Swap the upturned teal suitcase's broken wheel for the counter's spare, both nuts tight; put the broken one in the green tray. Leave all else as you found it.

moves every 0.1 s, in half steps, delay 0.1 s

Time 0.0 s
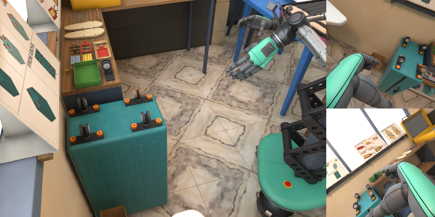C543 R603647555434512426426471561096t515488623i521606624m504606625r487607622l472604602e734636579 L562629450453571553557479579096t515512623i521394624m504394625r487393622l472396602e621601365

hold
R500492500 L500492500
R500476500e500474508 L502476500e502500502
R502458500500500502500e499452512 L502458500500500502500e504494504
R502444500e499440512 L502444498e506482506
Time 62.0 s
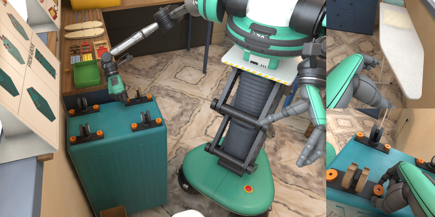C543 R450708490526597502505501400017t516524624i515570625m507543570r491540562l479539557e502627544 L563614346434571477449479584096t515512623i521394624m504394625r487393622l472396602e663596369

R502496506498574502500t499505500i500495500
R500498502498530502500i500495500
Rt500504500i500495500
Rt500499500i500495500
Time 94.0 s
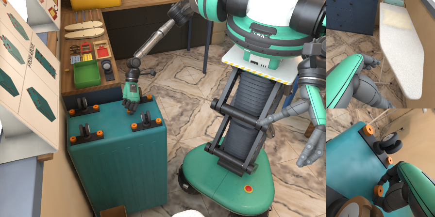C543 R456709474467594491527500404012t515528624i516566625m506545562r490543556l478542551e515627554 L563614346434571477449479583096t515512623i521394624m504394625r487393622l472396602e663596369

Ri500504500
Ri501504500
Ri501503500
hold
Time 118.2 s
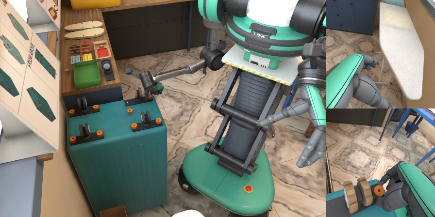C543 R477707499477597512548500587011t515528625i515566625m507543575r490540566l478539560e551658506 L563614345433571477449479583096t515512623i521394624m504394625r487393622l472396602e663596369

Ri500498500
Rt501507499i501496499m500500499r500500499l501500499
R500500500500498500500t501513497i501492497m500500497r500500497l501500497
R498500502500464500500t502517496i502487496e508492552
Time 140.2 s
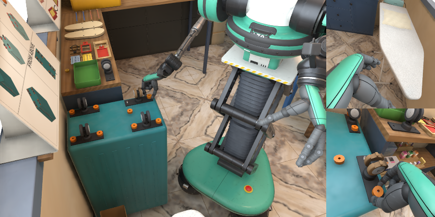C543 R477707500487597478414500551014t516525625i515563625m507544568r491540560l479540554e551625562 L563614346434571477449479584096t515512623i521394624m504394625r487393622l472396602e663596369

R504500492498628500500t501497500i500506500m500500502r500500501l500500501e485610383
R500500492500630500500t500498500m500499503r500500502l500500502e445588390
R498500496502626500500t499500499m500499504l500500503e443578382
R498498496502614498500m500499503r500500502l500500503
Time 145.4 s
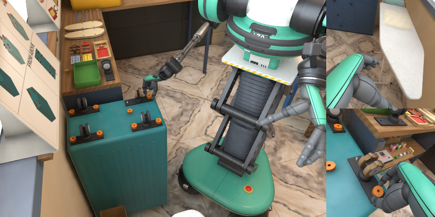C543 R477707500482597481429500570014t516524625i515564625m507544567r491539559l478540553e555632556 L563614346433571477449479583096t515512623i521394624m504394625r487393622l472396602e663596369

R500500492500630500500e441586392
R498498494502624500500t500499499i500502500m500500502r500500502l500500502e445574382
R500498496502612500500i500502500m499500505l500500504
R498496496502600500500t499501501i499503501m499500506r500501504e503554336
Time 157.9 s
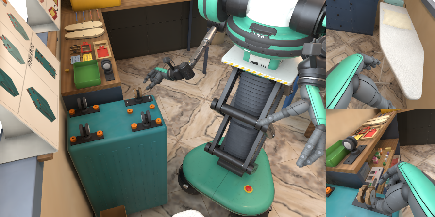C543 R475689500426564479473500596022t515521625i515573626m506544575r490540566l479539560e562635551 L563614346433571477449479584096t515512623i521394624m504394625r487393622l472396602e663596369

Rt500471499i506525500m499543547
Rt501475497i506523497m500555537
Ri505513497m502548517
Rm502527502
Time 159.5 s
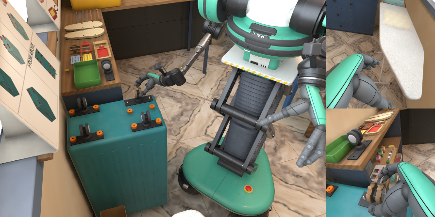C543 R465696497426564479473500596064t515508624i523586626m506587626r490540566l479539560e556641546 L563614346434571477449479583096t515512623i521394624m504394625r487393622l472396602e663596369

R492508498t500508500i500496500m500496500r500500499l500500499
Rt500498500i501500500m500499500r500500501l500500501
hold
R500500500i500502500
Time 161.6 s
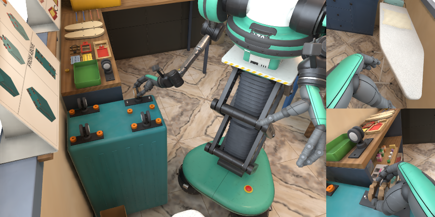C543 R463697496426564479473500596036t514520624i524573626m506569625r490540563l479539556e555643545 L563614346434571477449479583096t515512623i521394624m504394625r487393622l472396602e663596369

R500480500r500500497l500500498
R500474500t504520495r500500497l500500498
R500468500t504521495m500490496l500500498
R500462500t504524494i498485497m500488496r500501497l500501498
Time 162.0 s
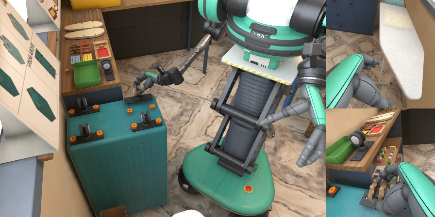C543 R463693496426564479473500596035t514521624i524573625m506569625r490540559l479540554e556642545 L563614346434571477449479583096t515512623i521394624m504394625r487393622l472396602e663596369

R500452498t504526493i498484496m500487495l500501498
R500452500
R500462500r499501499l500501499e498494508
R500478500e494496506
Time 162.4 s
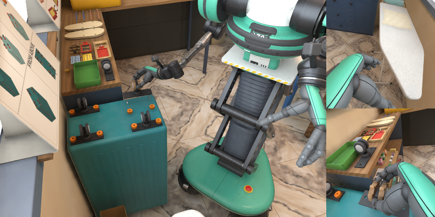C543 R463684496427564479473500596035t514521624i524573625m506569625r491541557l479541552e558641546 L563614346434571477449479583096t515512623i521394624m504394625r487393622l472396602e663596369

R500488500
R500496500r500502499
hold
hold
R492484498
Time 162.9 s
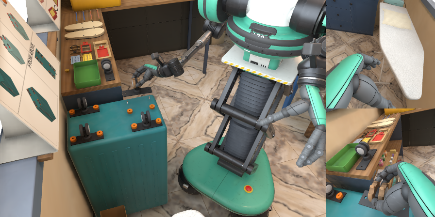C543 R463683496426564479473500596035t514521624i524573625m506569625r490543556l478542551e557641547 L563614346434571477449479583096t515512623i521394624m504394625r487393622l472396602e663596369

R482466495
R466440489
R453420486e457516488
R445404484e443518484
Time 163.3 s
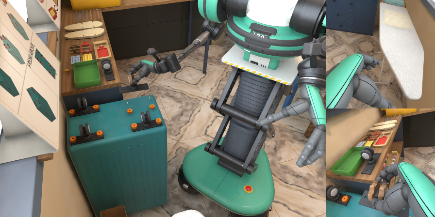C543 R459674495426564479473500596035t514521624i524573625m506569625r490543556l478542551e555642546 L563614346433571477449479583096t515512623i521394624m504394625r487393622l472396602e663596369

R443402486500498500500e437518483
R438412499502490500500e446504496
R434430513502476500500e461486520
R427454531500458500500e486456551
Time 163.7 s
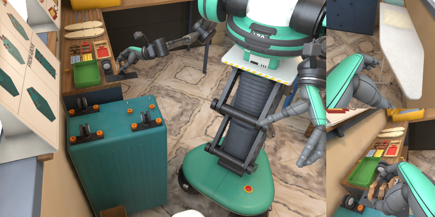C543 R447656493428565476468500595034t514521624i524573625m506569625r490543556l478542551e544645544 L563614345434571477449479584096t515512623i521394624m504394625r487393622l472396602e663596369

R424474545500446500500e505436574
R420482555502438500500e505414582
R422486557502434500500e493406576
R422486557500434498500e479410563
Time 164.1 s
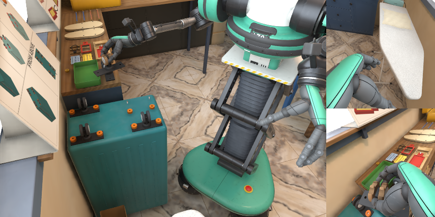C543 R432651501443566451435499576034t514521624i524573625m506569625r490543556l478542551e541633556 L563614346433571477449479584096t515512623i521394624m504394625r487393622l472396602e663596369

R424486555500438500500e462414550
R434484547500448502500e450410540
R446488538500460502500e445410530
R455492532500466500500e449424518
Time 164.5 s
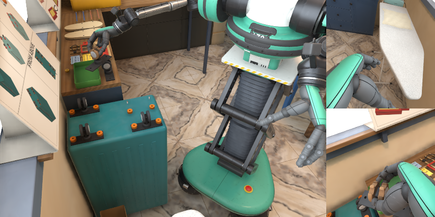C543 R418649509468567433410500543034t514521624i524573625m506569625r490543556l478542551e534615567 L563614346434571477449479584096t515512623i521394624m504394625r487393622l472396602e663596369

R457494534502470500500e448456502
R451494536502468500500e449506484
R447492536502464500500e445546466
R447490532500460500500e430544457
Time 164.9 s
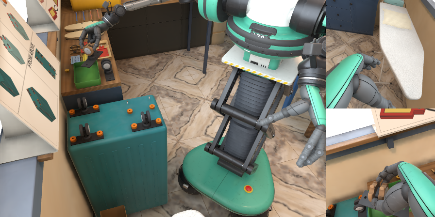C543 R410648516484567428402501522034t514521624i524573625m506569625r490543556l478542551e523606568 L563614346433571477449479584096t515512623i521394624m504394625r487393622l472396602e663596369

R455492526500464500500t505526493i498484496
R465492519502470502500
R482496511
R494496504
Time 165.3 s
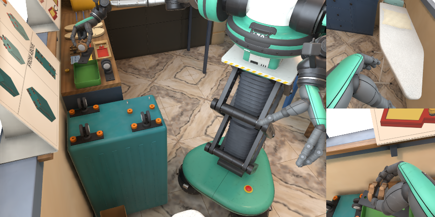C543 R402647520502567426400500498034t515521624i524573625m506569625r490543556l478542551e510612560 L563614346434571477449479584096t515512623i521394624m504394625r487393622l472396602e663596369

R502498502500500500500
hold
R500500500
R498506498
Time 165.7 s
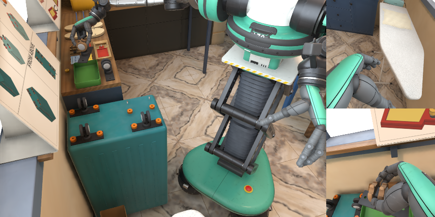C543 R402646521502567426400500497034t515521624i524573625m506569625r490543556l478542551e508612559 L563614346434571477449479583096t515512623i521394624m504394625r487393622l472396602e663596369

R496518496
R492534494500498500500
R488552491
R488560489
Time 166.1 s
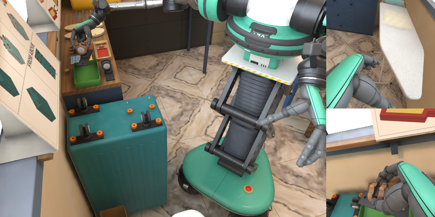C543 R400651520503567426400500496034t515521624i524573625m506569625r490543556l478542551e507613557 L563614346433571477449479583096t515512623i521394624m504394625r487393622l472396602e663596369

R492558492
R496552498502500500500
R500548500e489512486
R502542500e492510490
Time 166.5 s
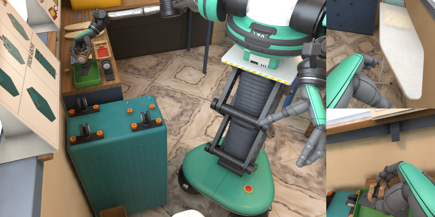C543 R399663518504567426400500496034t515521624i524573625m506569625r490543556l478542551e504617553 L563614346434571477449479583096t515512623i521394624m504394625r487393622l472396602e663596369

R500532502
R500520502
hold
hold
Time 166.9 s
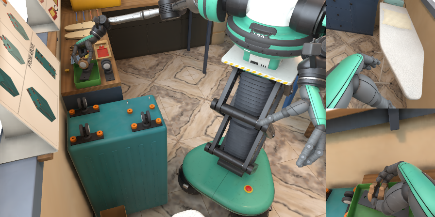C543 R399669518503567426400500496034t515521624i524573625m506569625r490543556l478542551e503619551 L563614346434571477449479583096t515512623i521394624m504394625r487393622l472396602e663596369

hold
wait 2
R500502500
R500506500
R500510500
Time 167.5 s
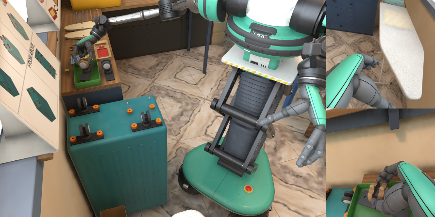C543 R399670518503568426400500496034t515521624i524573625m506569625r490543556l478542551e503619551 L563614346434571477449479584096t515512623i521394624m504394625r487393622l472396602e663596369

R500510500
R502508500
R500508500
R500508500t503525493
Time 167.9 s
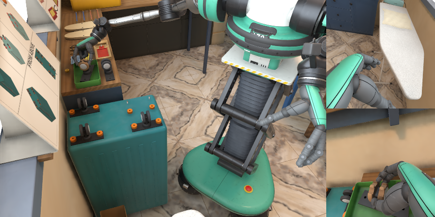C543 R399671518503568426400500496034t515521624i524573625m506569625r490543556l478542551e502620550 L563614346434571477449479583096t515512623i521394624m504394625r487393622l472396602e663596369

R500508500
R502508500
R500508500
R500508502
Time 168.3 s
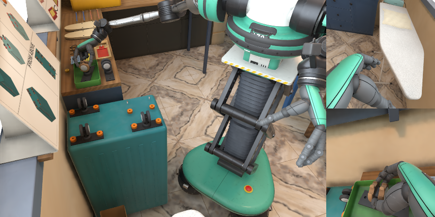C543 R399674518503568426400500496034t515521624i524573625m506569625r490543556l478542551e502621549 L563614346434571477449479583096t515512623i521394624m504394625r487393622l472396602e663596369

R500508502
R500510500
R500498500
hold
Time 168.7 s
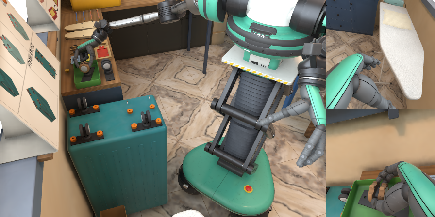C543 R399675518503567426400500496034t515521624i524573625m506568625r490543556l478542551e501622548 L563614346433571477449479584096t515512623i521394624m504394625r487393622l472396602e663596369

hold
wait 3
Rt503524494
R500500500t502512498i499492499m500494498
Rt500499500i500501500m500501500
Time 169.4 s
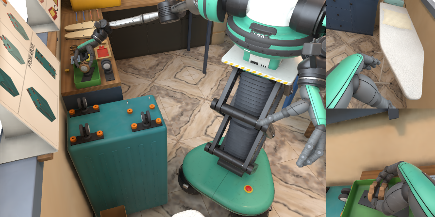C543 R399675518503568426400500496034t514521624i524573625m506569625r490543556l478542551e502622548 L563614346434571477449479583096t515512623i521394624m504394625r487393622l472396602e663596369

hold
Rt500499500i500502500m500502500
Rt500498500i500502500m500502500
Rt500497500i500503500m500503500
Rt501491500i500508500m500512500r500500503l500500502
Rt501486500i500512500m500516500r500499504l500499503
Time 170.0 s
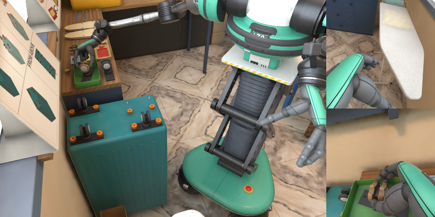C543 R399675518503568426400500496042t514518624i524576626m506572625r490543556l478542551e501622548 L563614346434571477449479583096t515512623i521394624m504394625r487393622l472396602e663596369

Rt501490500i500509500m500513500r500498507l500499503
Rt500495500r500499504l501498505
Rr500500503
Rr500500502l501499504
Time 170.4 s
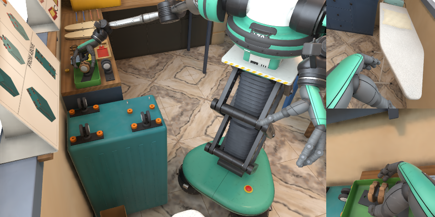C543 R399675518503568426400500496066t515506624i524587626m506587626r490541562l478540555e501622548 L563614346434571477449479583096t515512623i521394624m504394625r487393622l472396602e663596369

Rr500500502
hold
Rr500499501l500500501
Rr500499501
hold
R500496500r500499501
R500488504
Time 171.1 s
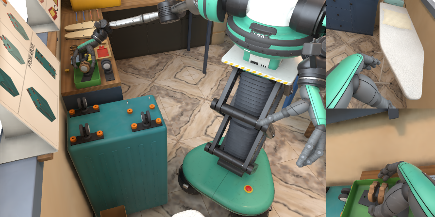C543 R399675518503568426400500496067t515506624i524587626m506588626r490541565l479539559e502622548 L563614346434571477449479583096t515512623i521394624m504394625r487393622l472396602e663596369

R501478512
R499462524
R501448532
R509444536498496500500
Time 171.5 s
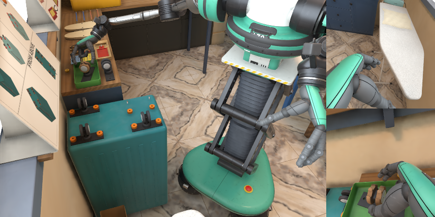C543 R398669521503568426400500496067t515506624i524587626m506588626r490540566l479539559e502620550 L563614346434571477449479584096t515512623i521394624m504394625r487393622l472396602e663596369

R522454539498492498500
R544478542496486498500
R564500543496482500500
R578516543496478500500e535508519
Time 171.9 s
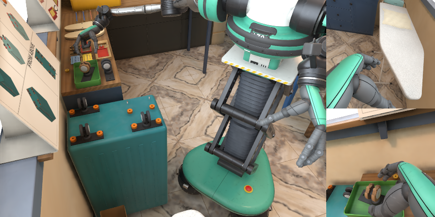C543 R405662530508567426401501489067t515506624i524587626m506588626r490540566l479539559e505617554 L563614346433571477449479584096t515512623i521394624m504394625r487393622l472396602e663596369

R578518539496476500500e529504517
R563516529496480498500
R541512520496488498500
R518504509
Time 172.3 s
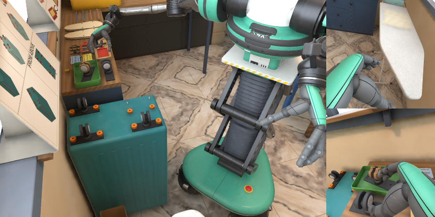C543 R419665537518565426403500476067t515506624i524587626m506588626r490540566l479539559e511619557 L563614346434571477449479583096t515512623i521394624m504394625r487393622l472396602e663596369

R506502502
R500500498500498500500
hold
R500498500
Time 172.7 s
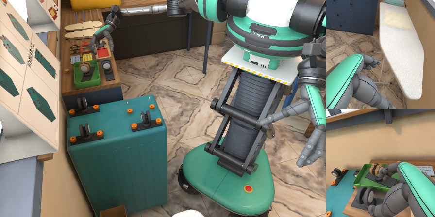C543 R420665538520564426403500474067t515506624i524587626m506588626r490540566l479539559e512619557 L563614346434571477449479584096t515512623i521394624m504394625r487393622l472396602e663596369

Rt500502501i500501500m500499500
R502502496t500503501
R503508488t500511500i499497500m500495499r500501499l500500499
R507516478t500501500i500498500m500498500r500501500l500499500
R509524468500498500500t500504500i499497500m500496500
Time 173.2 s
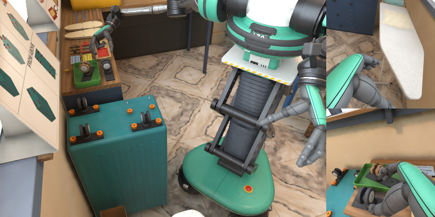C543 R421666537520564426403500474062t515509625i524588626m506586625r490540566l479539559e512619557 L563614346434571477449479584096t515512623i521394624m504394625r487393622l472396602e663596369

R512528461t500496500i500499500m500501501r500500501l500500501
R512530459m500501500
R511526466
R507522474
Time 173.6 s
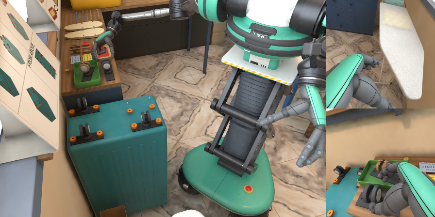C543 R423671529521564426404500473060t515510625i523585626m506585626r490541566l478539560e515623557 L563614346434571477449479583096t515512623i521394624m504394625r487393622l472396602e663596369

R505516482500498500500
R503510488
R502504494
hold
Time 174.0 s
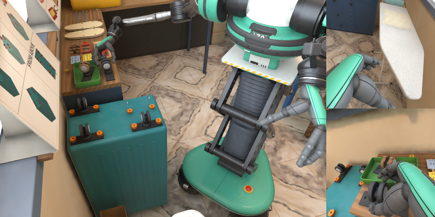C543 R424675525521564426404500472061t515509625i524585626m506585625r490541566l478539560e516625556 L563614346434571477449479583096t515512623i521394624m504394625r487393622l472396602e663596369

hold
Rt500502500i500498500m500497500
Rt500504500i500496500m500495500
Rm500495500
Rt500503500i500496500m500495500
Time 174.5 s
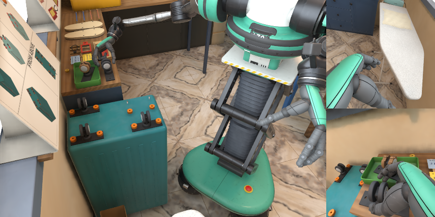C543 R424675525521564426404500472057t515510625i524583626m506583625r490541566l478539560e516625556 L563614346434571477449479584096t515512623i521394624m504394625r487393622l472396602e663596369

Rt500503500i500495500m500495500
Rt500503500i500495500m500495500
Rt500504500i500495500m500495500
Rt500504500i500494500m500495500
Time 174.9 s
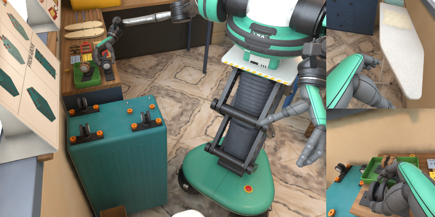C543 R424675525521564426404500472048t515514625i524578626m506576625r490541566l478539560e516625556 L563614346434571477449479583096t515512623i521394624m504394625r487393622l472396602e663596369

Rt500504500i500494500m500495500
Rt500505500i500494500m500495500
Rt500500499i500499500m500494500
Rt500507499i500496499m500497499r500500499l501500499
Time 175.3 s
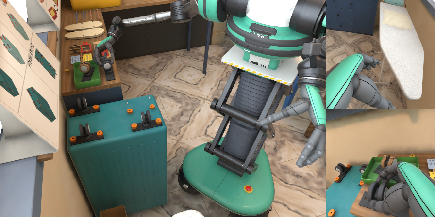C543 R424675525521564426404500472039t515517625i524572626m506571626r490541566l478539560e516625556 L563614346434571477449479583096t515512623i521394624m504394625r487393622l472396602e663596369

Rt501518496i499491497m500493497r500500497l501500497
Rt502529493i499486496m499490495
Rt503530492i498485496m499488495r500500497l501500497
R500494500i498484496m499487495r500500497l501500497
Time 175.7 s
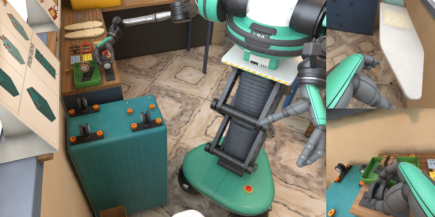C543 R424675525521564426404500472035t515520624i524571625m507569625r490540564l479539558e516625556 L563614346434571477449479583096t515512623i521394624m504394625r487393622l472396602e663596369

R500488500r500500497
R500478500r500500497l500500498
R500472500i498483496r500500497l500500498
R500460500
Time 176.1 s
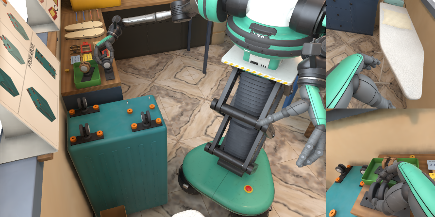C543 R424673525521564426404500472033t514521624i524571625m506569625r490540561l479539555e517625556 L563614346434571477449479583096t515512623i521394624m504394625r487393622l472396602e663596369

R500454500r500501497l500501498e509480516
R500456500e507480516
R500466500e504484512
R500480500t505527492r499501499l500501499
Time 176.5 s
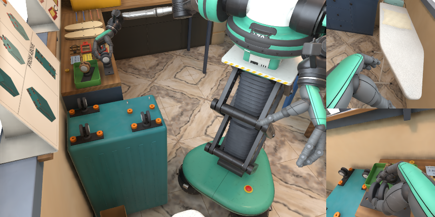C543 R424665525521564427404500472033t514521624i523571625m506569625r491541557l479540552e518621559 L563614346433571477449479584096t515512623i521394624m504394625r487393622l472396602e663596369

hold
hold
R500500500500502500500r500501499l500501499
R504500496500510500500
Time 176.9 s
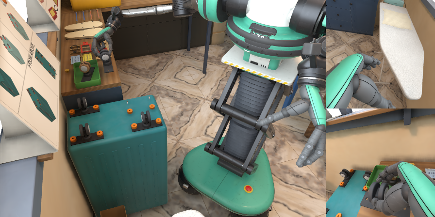C543 R424662525521564426404500472033t514522624i523571626m506569625r490542557l478541551e519620560 L563614346434571477449479583096t515512623i521394624m504394625r487393622l472396602e663596369

R508500490500522500500
R513500479500540500500
R519500471500554500500e593504520
R521498469498556502500e591506512
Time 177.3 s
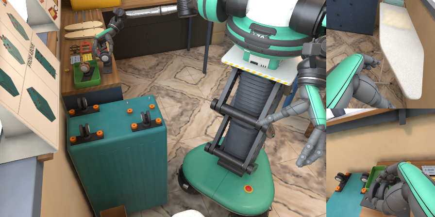C543 R425663523510565424401501487033t514522624i523571626m506569625r490542556l478542551e526621562 L563614346434571477449479583096t515512623i521394624m504394625r487393622l472396602e663596369

R519496471498552502500e572502507
R515498473498548502500
R513498473498542502500
R513496473498538502500
